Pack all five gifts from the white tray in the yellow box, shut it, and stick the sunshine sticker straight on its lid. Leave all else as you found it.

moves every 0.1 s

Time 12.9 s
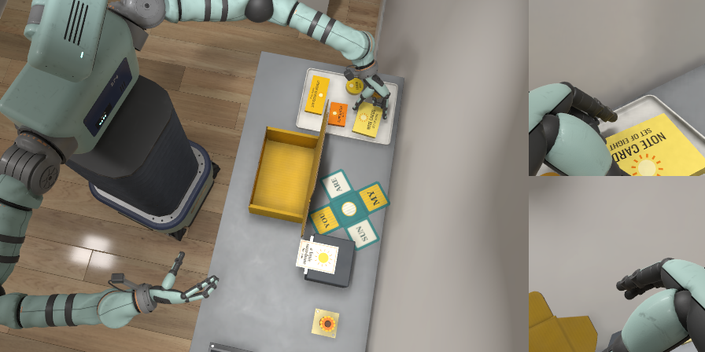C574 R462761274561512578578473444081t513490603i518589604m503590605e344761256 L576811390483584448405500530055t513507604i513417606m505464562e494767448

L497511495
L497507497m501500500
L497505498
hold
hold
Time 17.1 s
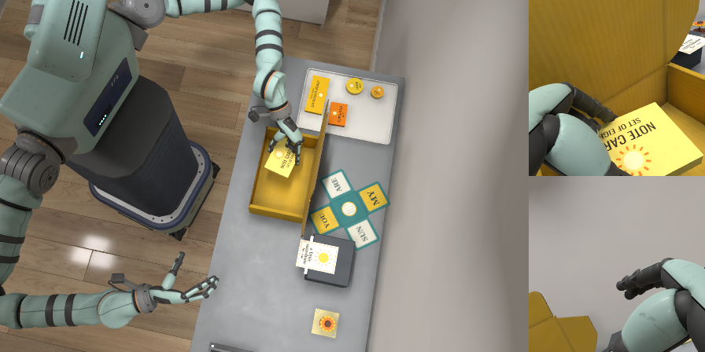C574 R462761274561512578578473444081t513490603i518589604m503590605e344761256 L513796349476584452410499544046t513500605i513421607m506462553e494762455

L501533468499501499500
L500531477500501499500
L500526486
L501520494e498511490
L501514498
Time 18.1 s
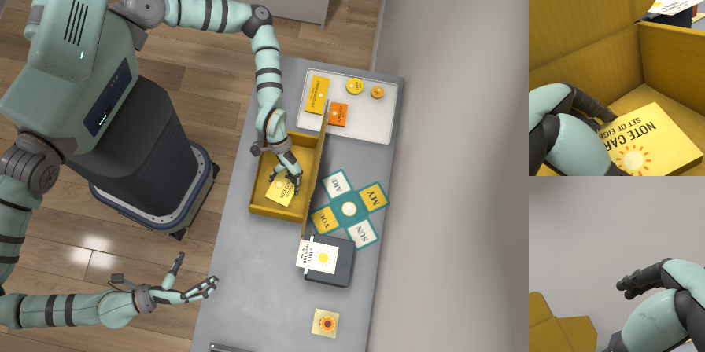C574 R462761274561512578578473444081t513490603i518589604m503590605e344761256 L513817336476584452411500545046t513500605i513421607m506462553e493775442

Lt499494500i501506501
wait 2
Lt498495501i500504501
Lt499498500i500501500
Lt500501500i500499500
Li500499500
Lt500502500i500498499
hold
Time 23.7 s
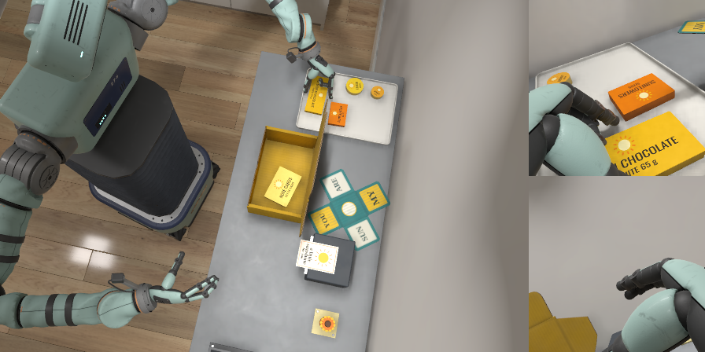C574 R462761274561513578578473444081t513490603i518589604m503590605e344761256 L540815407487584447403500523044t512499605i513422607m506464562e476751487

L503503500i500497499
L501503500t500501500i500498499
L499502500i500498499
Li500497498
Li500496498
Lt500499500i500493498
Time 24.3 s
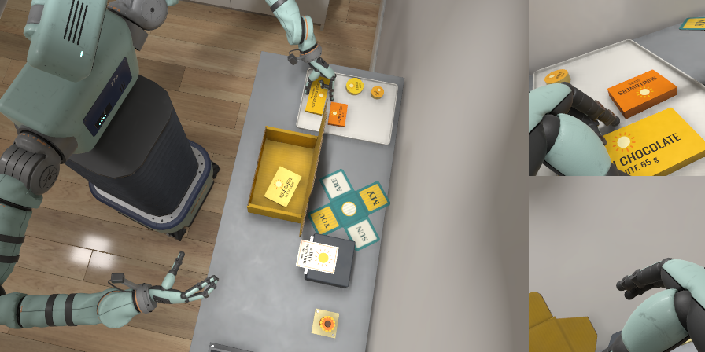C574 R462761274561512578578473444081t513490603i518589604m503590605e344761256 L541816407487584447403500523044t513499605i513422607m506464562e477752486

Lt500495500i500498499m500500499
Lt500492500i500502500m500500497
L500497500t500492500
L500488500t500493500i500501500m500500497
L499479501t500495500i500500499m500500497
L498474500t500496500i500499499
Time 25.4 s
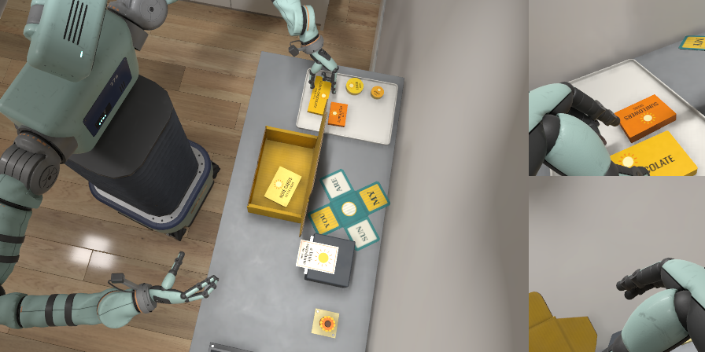C574 R462761274561512578578473444081t513490603i518589604m503590605e344761256 L541805407487584447403500523030t513486604i513423607m506464561e476746487

Lt500496500i500496498
Lt500497500i500496498
Lt500497500i500492498
Lt500497500
hold
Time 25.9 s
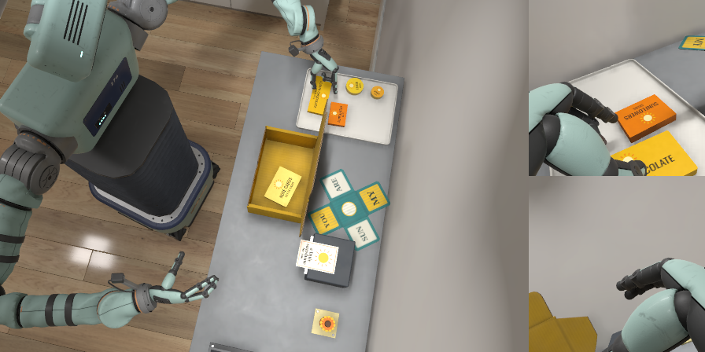C574 R462761274561512578578473444081t513490603i518589604m503590605e344761256 L541805407487584447403500523028t513481604i513418606m506464562e476746487

Lt500497500
hold
Lt500498500
Lt500498500
hold
Lt500498500
hold
Lt499498500
Lt499498500
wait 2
Lt500499500
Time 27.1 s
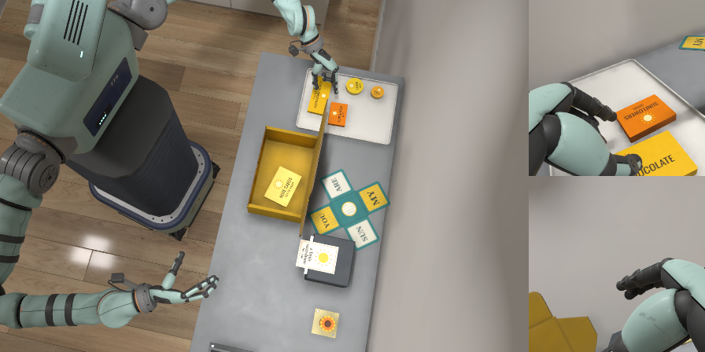C574 R462761274561512578578473444081t513490603i518589604m503590605e344761256 L541805407487584447403500523022t513474604i513416606m506464562e476746487

Lt500499500
Lt500499500
Lt500499500
Lt500499500
Lt500498500
Lt500498500
Lt500498500
Lt500498500
L499498501t500506501i500504501
L501496506t500527500i500507500
L502493512500501500500t500527500i500505500
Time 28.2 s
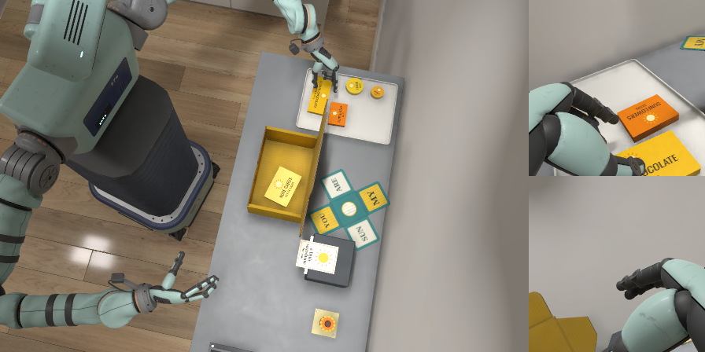C574 R462761274561512578578473444081t513490603i518589604m503590605e344761256 L541804408487584447403500524029t513485606i513422607m506464562e475745488

L503491515i500502499
L503491515
L502494510500501499500
hold
hold
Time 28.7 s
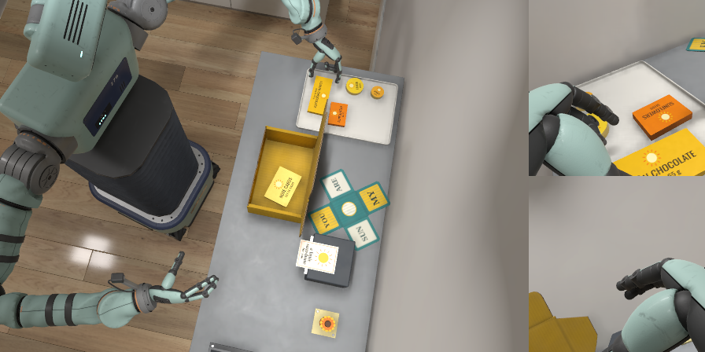C574 R462761274561513578578473444081t513490603i518589604m503590605e344761256 L543802414487584447403500525043t513499605i513423606m506464562e473743489

hold
L497508496
L496518491
L496523489499499501500
L496523489
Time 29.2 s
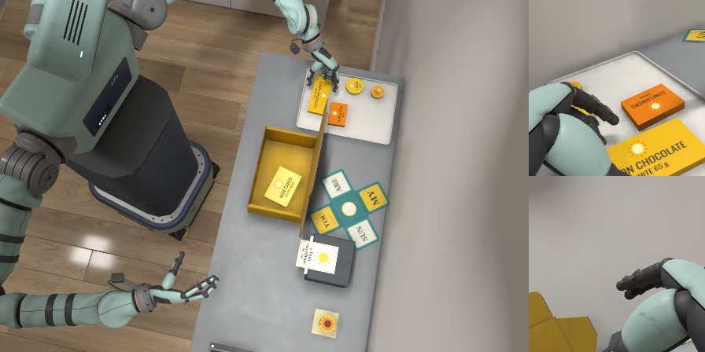C574 R462761274561513578578473444081t513490603i518589604m503590605e344761256 L542810410486583447403500524043t513499605i513423606m506464562e475747488

L497517491500500500500
L498511494
L498507497
L498505498
hold
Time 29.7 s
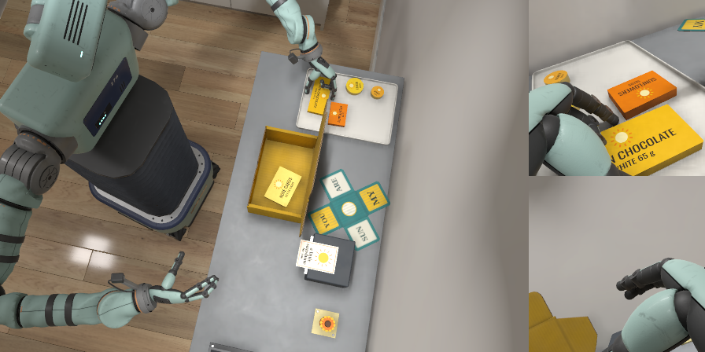C574 R462761274561513578578473444081t513490603i518589604m503590605e344761256 L541816407486584447403500524043t513499605i513423606m506464562e477752486

hold
hold
Lt500495500i500504500
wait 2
L499499500t500496500i500504500
hold
Lt500497500i500504500
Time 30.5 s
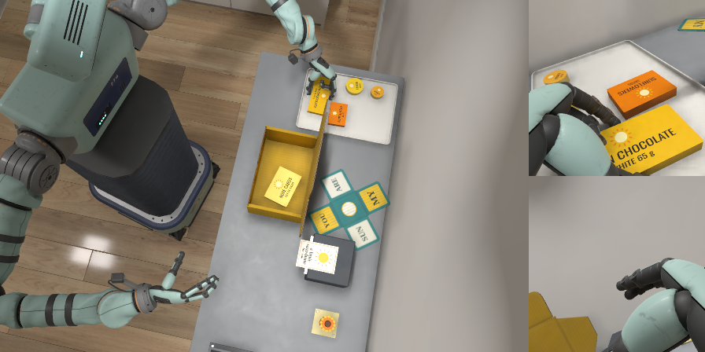C574 R462761274561512578578473444081t513490603i518589604m503590605e344761256 L541816407486584447403500524034t513493605i513429606m506464562e477753486

Lt500497500i500504500
Lt500497500
Lt500499500i500501500
Lt500495500i500505500m500500499
Lt500493500i500507500m500500497
hold
L499493501t500492499i500508499m500500497
L499483501m500500497
L499475500
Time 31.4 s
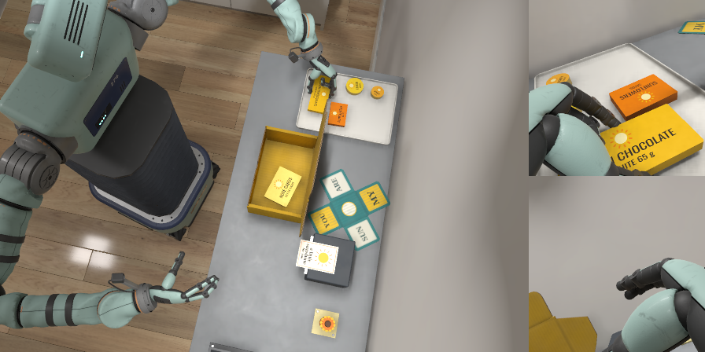C574 R462761274561513578578473444081t513490603i518589604m503590605e344761256 L541813407486584447403500524031t513491604i513431605m506464558e477751486

L498472500m500500497
L498478500
L499488500
Lt500492500m500500498
hold
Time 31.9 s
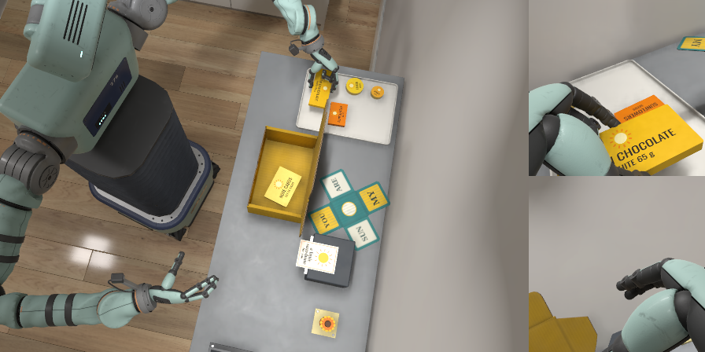C574 R462761274561512578578473444081t513490603i518589604m503590605e344761256 L541805407486584447403500524031t513491604i512431605m506464555e476746487

L499499500
L496495495m500499499
L490488485
L482482476
L475477470
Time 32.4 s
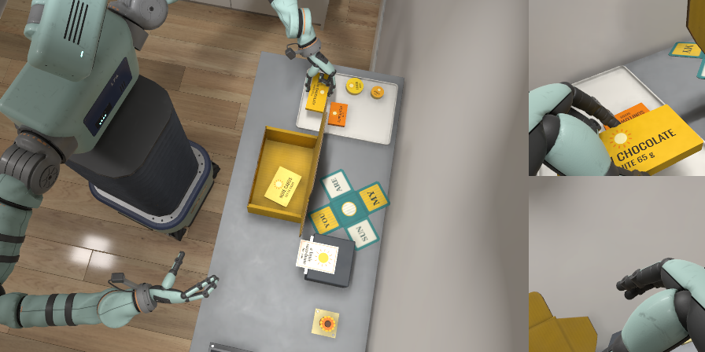C574 R462761274561513578578473444081t513490603i518589604m503590605e344761256 L537801401486584447403500524032t513491605i512431605m506463553e476745487

L470476467500499500500
L468477465
L470479462
L473482459
L477487456
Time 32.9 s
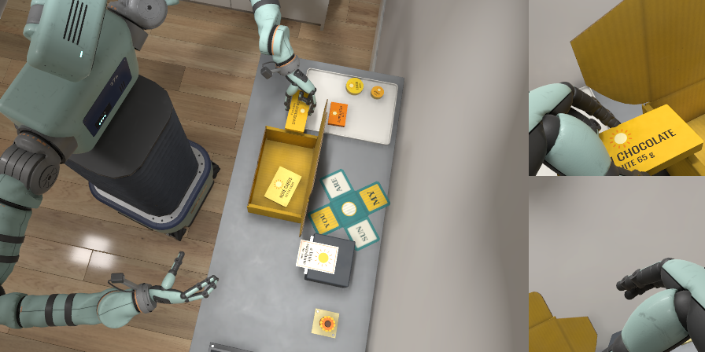C574 R462761274561512578578473444081t513490603i518589604m503590605e344761256 L522790380487584447403500523032t513491605i512431605m506463553e482748480

L481493453500499500500e525517463
L485499452
L489505451
L492512453499499500500
L494520455
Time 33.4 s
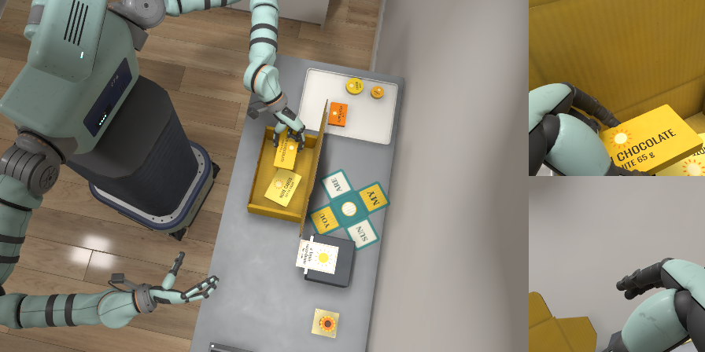C574 R462761274561512578578473444081t513490603i518589604m503590605e344761256 L515792354488584447402500522032t513491605i512431605m506463553e494759457

L495526460
L496530467
L497530476
L498527486
L498522494e496512491
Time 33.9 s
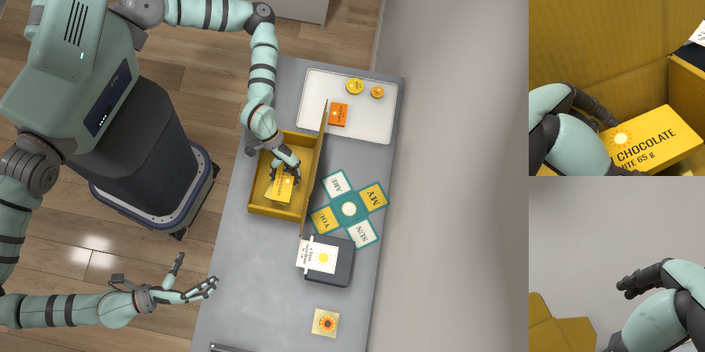C574 R462761274561512578578473444081t513490603i518589604m503590605e344761256 L513807337488584447402500522032t513491605i512431605m506463553e494772440

L499516498
L499510500
L499507501
L500504501
L500501501
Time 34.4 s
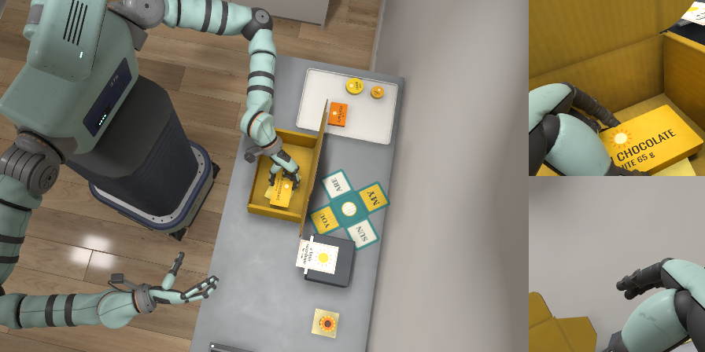C574 R462761274561512578578473444081t513490603i518589604m503590605e344761257 L513814335488584446402500521032t513491605i512431605m506463553e493775439

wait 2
Lt500496500i501504500
Lt499500500i499500500
Lt500501500i500499500
Lt500502500i500498500
Lt500502500i500498500
Lt500503500i500497500
Lt499507500i500493500m500501503
Lt499508500i500492500m500500505
Lt499505500m500500505
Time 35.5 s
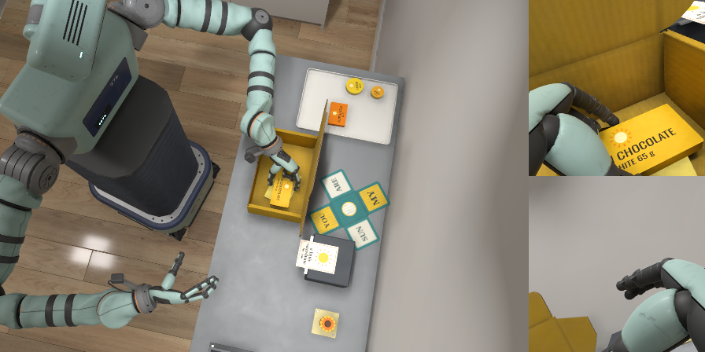C574 R462761274561512578578473444081t513490603i518589604m503590605e344761256 L513814335488584447402500521043t513498605i513423605m506463555e493775439

L499498501500499500500t500501500i500499500m500500505
L499493504t500499500i500501500m500500505
L500483509500500500500
L500474518i500501500
L500467527t500499500
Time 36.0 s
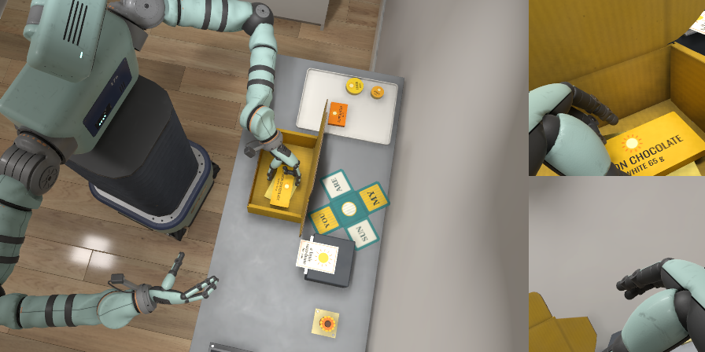C574 R462761274561512578578473444081t513490603i518589604m503590605e344761257 L513808339489584446402500521044t513499605i513422605m506463562e494772443

L500466535
L501469541e498471538
L503474545
L506478547
L510485549500499500500
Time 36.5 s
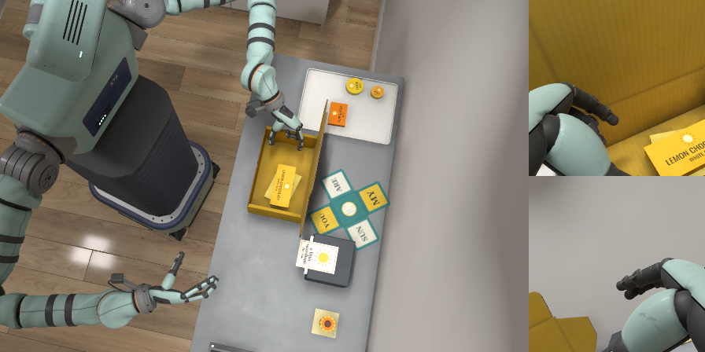C574 R462761274561512578578473444081t513490603i518589604m503590605e344761257 L514793361489584446402500521043t513499605i513423605m506463562e491757464

L514490549
L519495548
L523500545501499501500
L528504541
L533507537500499500500
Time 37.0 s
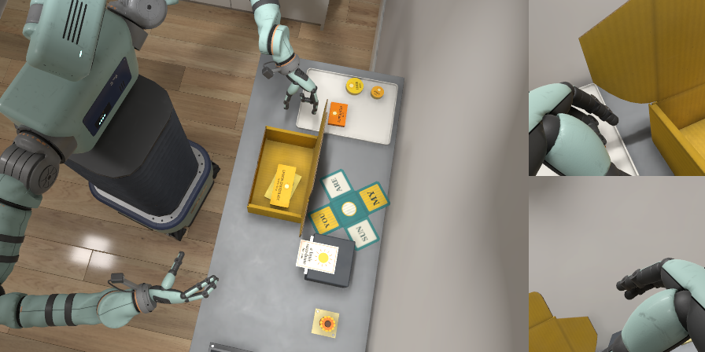C574 R462761274561512578578473444081t513490603i518589604m503590605e344761257 L526792386489584447402499519043t513498605i513423605m506463562e480746483

L537509532500498499500
L541511527
L542511520
L541511512
L533512505
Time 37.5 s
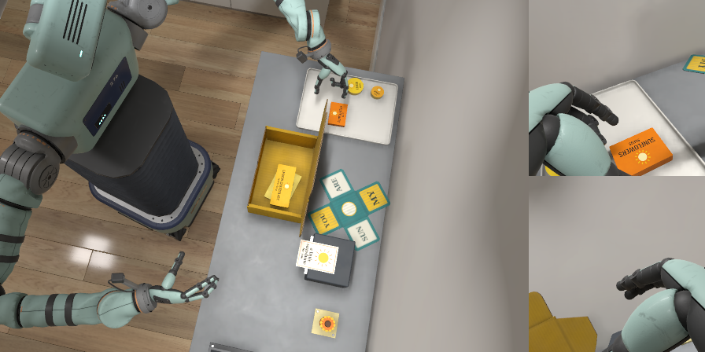C574 R462761274561513578578473444081t513490603i518589604m503590605e344761256 L548798399490584446402500518043t513498605i513423605m506463562e481748482

L522513498
L512509496
L504503498
hold
hold
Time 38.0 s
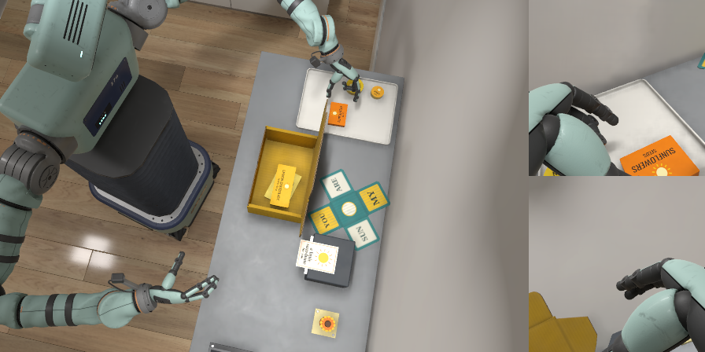C574 R462761274561513578578473444081t513490603i518589604m503590605e344761257 L555802398490584446402500517043t513498605i513423605m506463562e484753478

hold
L498508495i500502500
L497518489t500495500i500506500m500500499
L497522488t500499500i500501500m499500500e506512489
L497521489i500498500
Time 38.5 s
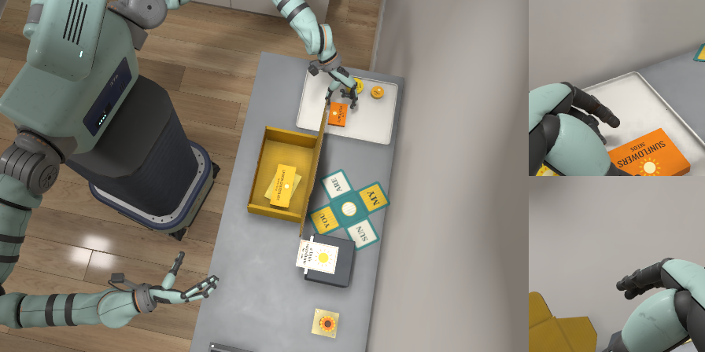C574 R462761274561513578578473444081t513490603i518589604m503590605e344761257 L554809395490584447402500517039t513496605i513426605m505463562e485756475

L497516491499499500500t500502500i500497500m500500501
L498511495
L499507497500500500500
L498505498
L498502499
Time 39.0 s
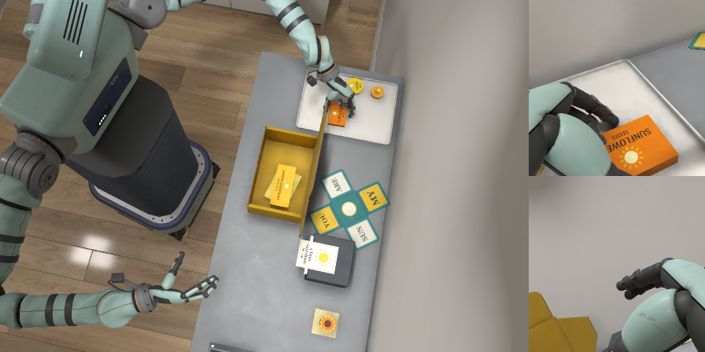C574 R462761274561513578578473444081t513490603i518589604m503590605e344761257 L554816391491584446401500517042t513498605i513424605m505463563e486761472

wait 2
Lt500499500i500502500
Lt500497500i500505500
hold
Lt500497500i500505500
Lt500497500i500505500
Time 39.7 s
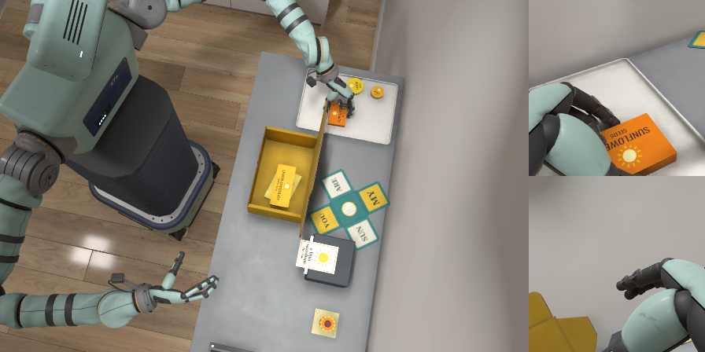C574 R462761274561512578578473444081t513490603i518589604m503590605e344761257 L554816391491584446401500517037t513495605i513429605m505463563e486761472

Li500505500
Lt500497500i500505500
Lt500497500i500505500
Lt500501500i500501500
Lt500496500i500505500m500500499
L499497501t501492500i501507499m500500497
L499488501
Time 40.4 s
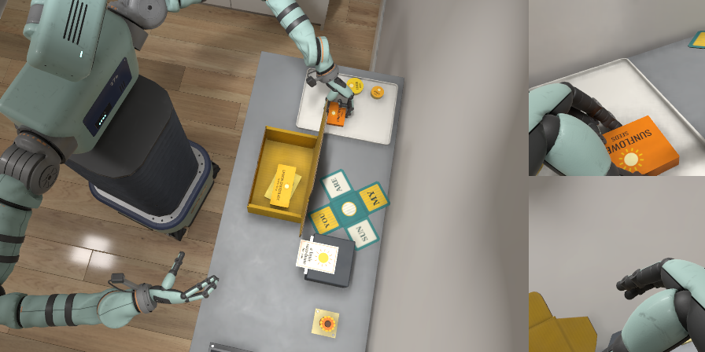C574 R462761274561512578578473444081t513490603i518589604m503590605e344761257 L554816391491584446401500517032t513493605i513434606m505463561e486761472

L499479500t500491499i501508499m500500497
L499473500m500500497
L499473500
L499483501m500500497
hold
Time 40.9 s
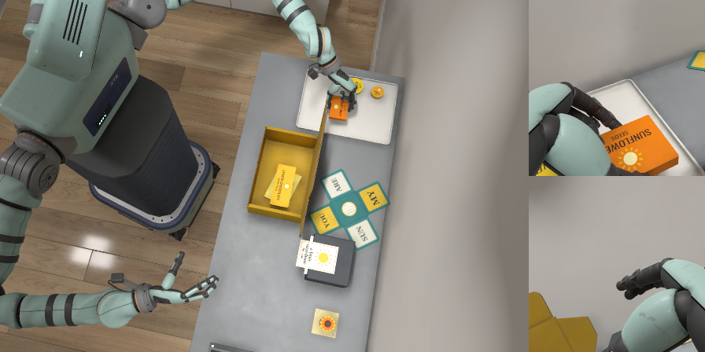C574 R462761274561512578578473444081t513490603i518589604m503590605e344761257 L554805391491584446401500517031t513492604i513434605m505463557e486755474

hold
Lt501492500m500500498
L497498500
L485496500
L472494499m500499498
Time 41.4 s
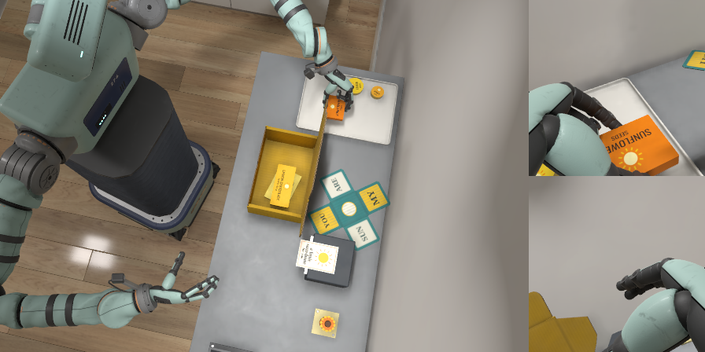C574 R462761274561512578578473444081t513490603i518589604m503590605e344761257 L550805391491584446401500517031t513492605i513434605m505463554e485754475

L462488495
L456481490500501500500
L454477485
L456476481
L459477475500501501500
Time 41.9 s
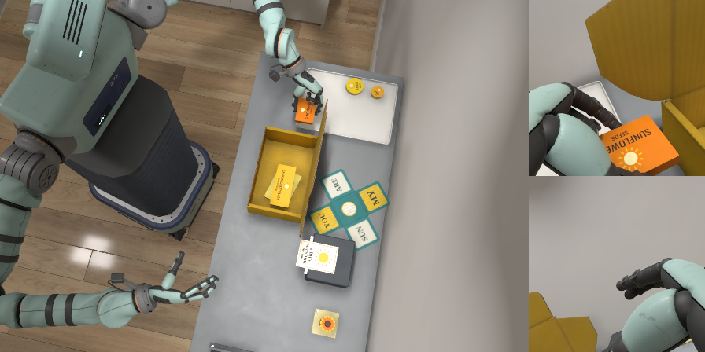C574 R462761274561512578578473444081t513490603i518589604m503590605e344761257 L527794383491584446401500517032t513492605i513434605m505462553e481749481

L463479469500502501500
L470486461500502500500
L478494455
L486505452500502500500e522521456
L493514452
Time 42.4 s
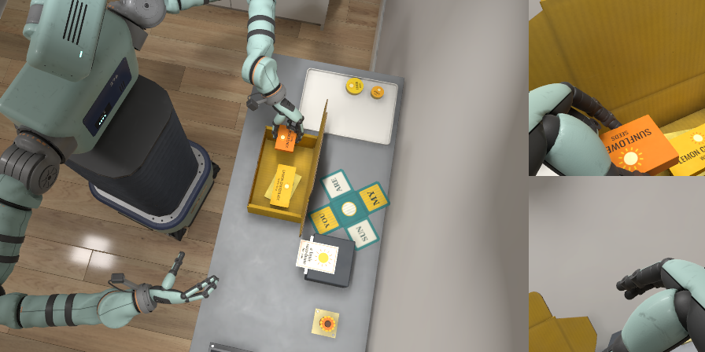C574 R462761274561512578578473444081t513490603i518589604m503590605e345761256 L514792360489584447402500520032t513492605i513434605m505462553e491756465

L496521454499501500500
L497524457
L498525463
L499523470
L498520480
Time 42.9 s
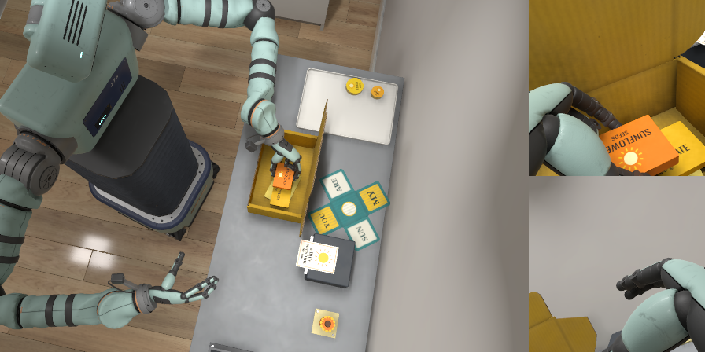C574 R462761274561512578578473444081t513490603i518589604m503590605e344761257 L513805339488584447402500521032t513492605i513434605m505462553e494769443

L499516487
L499512493
L499509497
L499505500500500500500
hold
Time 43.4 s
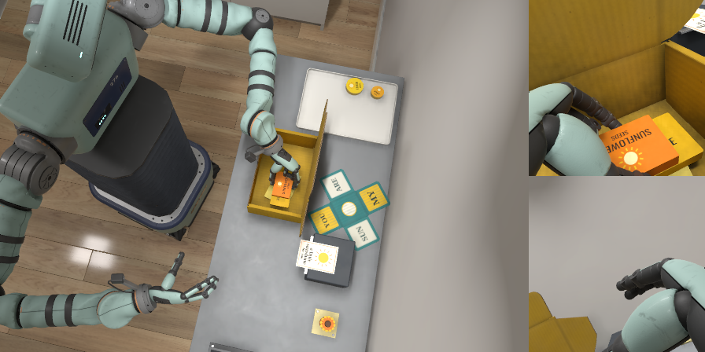C574 R462761274561512578578473444081t513490603i518589604m503590605e344761257 L513811335489584447402500521032t513492605i513434605m505462553e493774439

hold
hold
hold
L500499502
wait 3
Lt500496500i500504500
Lt500499500i500500501
Lt500501500i500499500
Lt500502500i500499500
Lt500503500i500498499
Lt500503500i500497500
L500498501t500507500i500490500m500501503
Lt500505500m500502506
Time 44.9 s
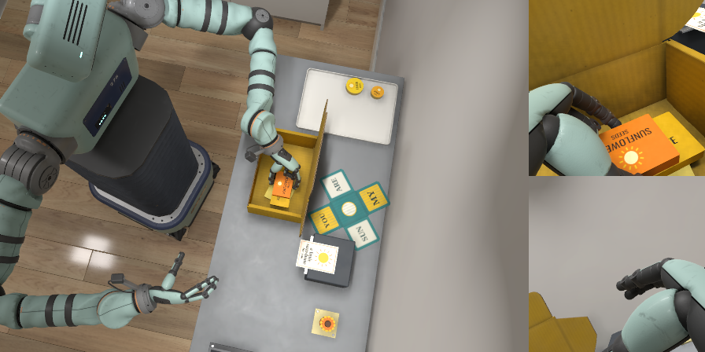C574 R462761274561512578578473444081t513490603i518589604m503590605e344761257 L513811336489584447402500521039t513497605i513428606m505462553e493774439

Lt499502500m500502506
Lm500500506
L499494505
L499485512m500499503e504489510
L499477522e504482520
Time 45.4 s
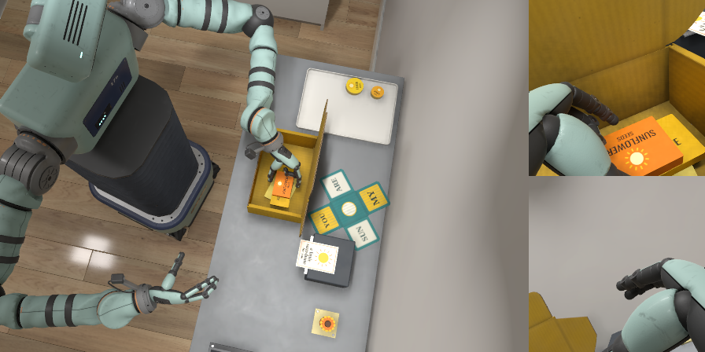C574 R462761274561512578578473444081t513490603i518589604m503590605e344761256 L513808338489584447402500521044t513499605i513422606m505463561e494772441

L499473533m500500501e502479530
L500471541
L501473545
L504475547
L507478548
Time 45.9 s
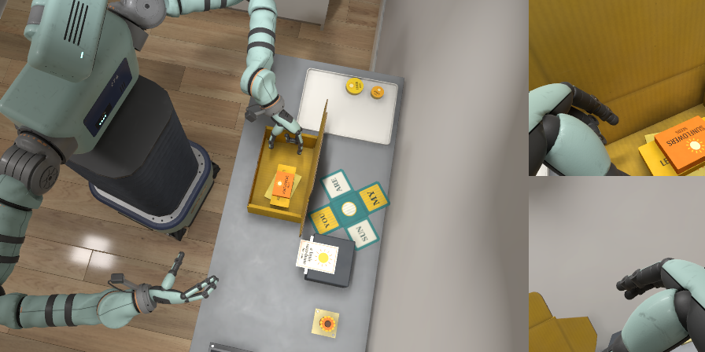C574 R462761274561512578578473444081t513490603i518589604m503590605e344761256 L514794359489584446402500521044t512499605i513422606m505463562e492759462

L511481547
L514484547
L518488547
L522492546
L526495544
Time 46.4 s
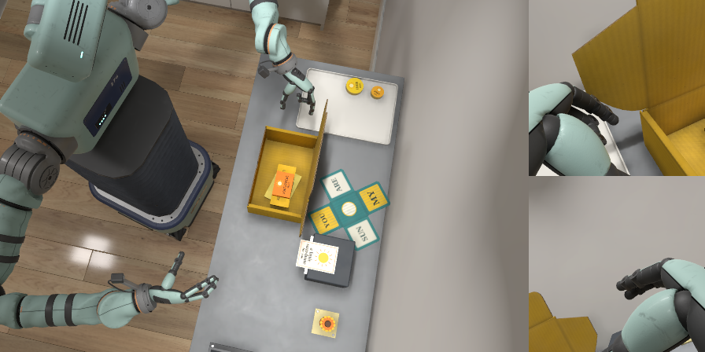C574 R462761274561512578578473444081t513490603i518589604m503590605e344761256 L523787385489584447402500521044t512499605i513422606m505463562e480744483

L529498542
L532502540
L535505538
L537507535
L538509532
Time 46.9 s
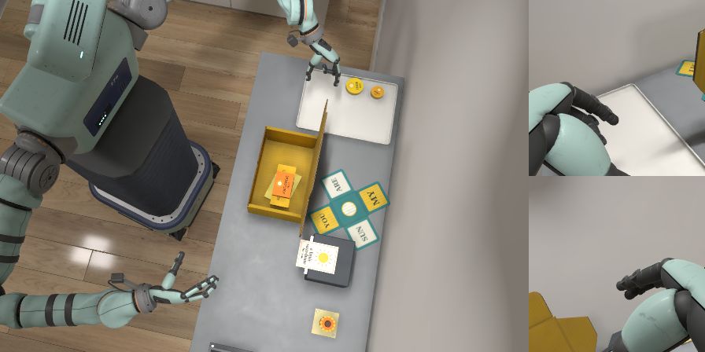C574 R462761274561512578578473444081t513490603i518589604m503590605e344761256 L541789406488584446402500521044t512499605i513422606m505463562e474739488

L539511529
L540513527
L538515523e515523485
L535515518
L528515512
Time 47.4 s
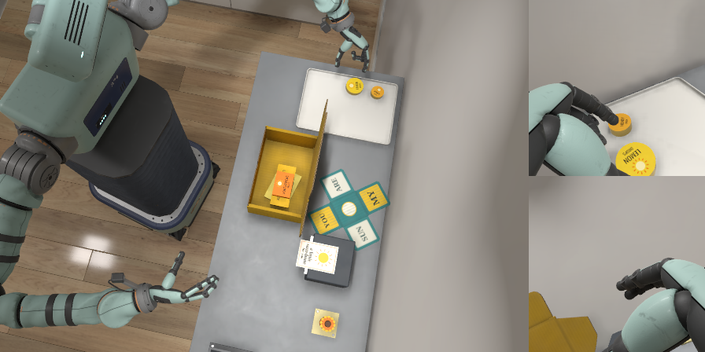C574 R462761274561513578578473444081t513490603i518589604m503590605e344761256 L563797420488583446402500521044t512499605i513422606m505463562e480750482

L518515505
L510511501
hold
hold
hold
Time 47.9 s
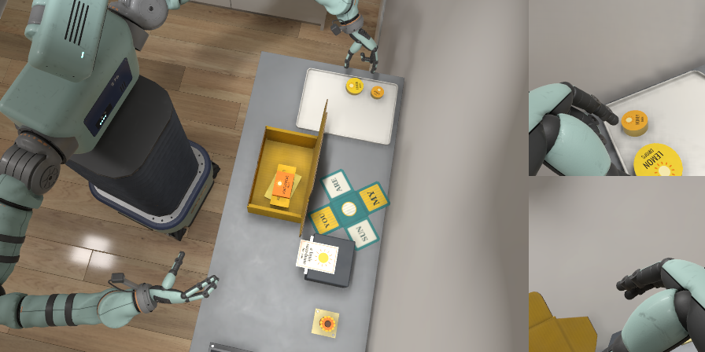C574 R462761274561513578578473444081t513490603i518589604m503590605e344761256 L569802421488584447402500521044t512499605i513422606m505463562e483756478

L499499500
L499504498
L498513493
L496520489
L496522487
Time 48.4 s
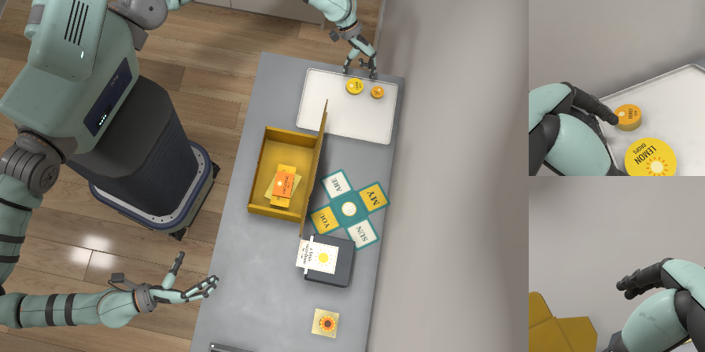C574 R462761274561513578578473444081t513490603i518589604m503590605e344761256 L568808419489584447402500521044t512499605i513422606m505463562e484759476

L496519489
L497514493501500499500
L498510496
L498506498500500500500
L498503498
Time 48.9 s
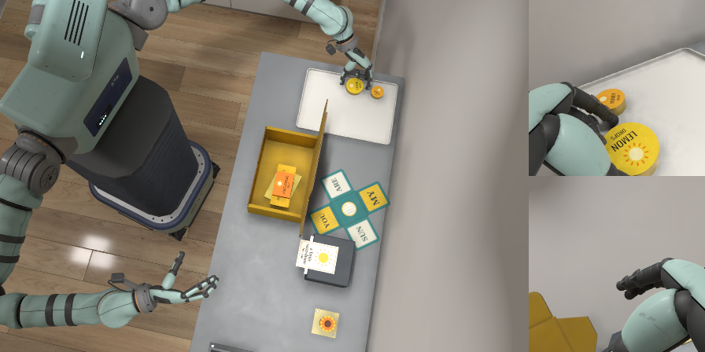C574 R462761274561513578578473444081t513490603i518589604m503590605e344761256 L567816415489584447402500521044t512499605i513422606m505463562e485763474

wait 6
L499498499
hold
hold
hold
Lt500496500i500504500
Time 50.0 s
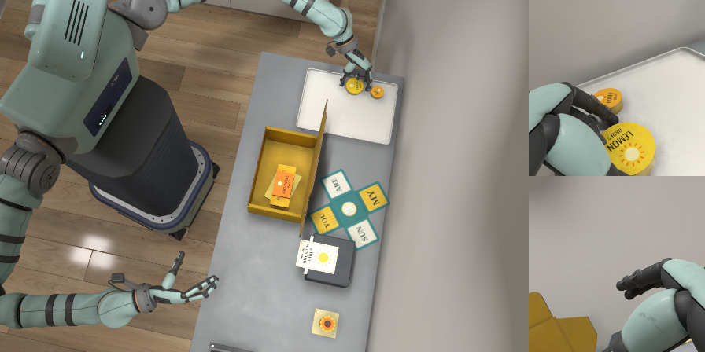C574 R462761274561512578578473444081t513490603i518589604m503590605e344761256 L567816414489584447402500521044t513499605i513422606m505463562e485763474

hold
Li500504500
Lt500497500i500504500
Lt500497500i500504500
Lt500497500i500504500
Lt500497500i500504500
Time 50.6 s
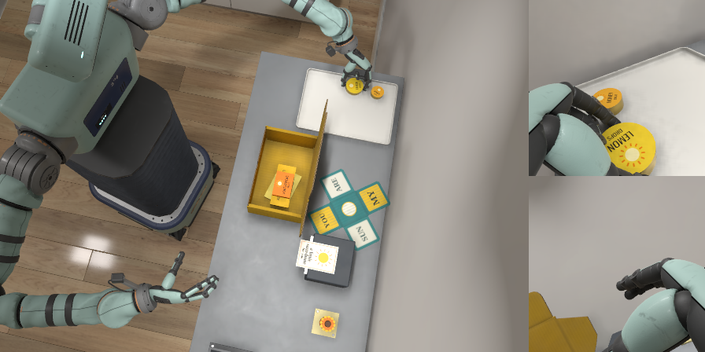C574 R462761274561513578578473444081t513490603i518589604m503590605e344761256 L567816414489584447402500521034t513493605i513430606m505463562e485763474

Lt500497500i500504500
Lt500501500i500500499
Lt500496500i500504500m500500499
Lt500492500i500508500m500500497
hold
L499493501t500491499i501508499m500500497
